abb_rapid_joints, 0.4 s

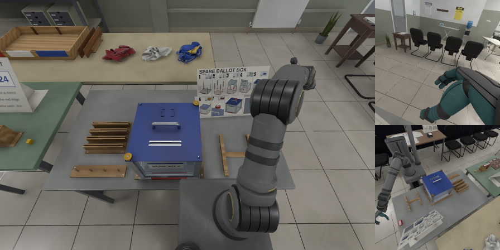R joints 2 37 -40 87 0 18 80, 559 -345 321, 57 -4 -82, -7 -100 -1, 56, tips 13 5 105, 18 74 106, 4 74 105. Torso joints 579. Base. Head 0 56. Camera 11 158 819, 56 0 -83, 0 -100 0
MoveAbsJ [1.9,37.2,-39.7,87.1,0.4,18.2,79.7], vmax, fine, tool0;
g_MoveTo 56.4;
Set_thumb [12.6,4.8,104.6];
Set_index [18.0,73.8,105.5];
Set_middle [3.7,73.8,105.4];
Set_torso [579.2];
Set_base [0.0,0.0,0.0];
Set_head [-0.1,56.0];

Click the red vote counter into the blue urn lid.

MoveAbsJ [2.1,43.3,-39.0,89.5,2.1,11.0,81.8], vmax, fine, tool0;
g_MoveTo 56.5;
Set_thumb [12.7,4.7,104.6];
Set_index [18.0,74.0,105.5];
Set_middle [3.7,74.0,105.5];
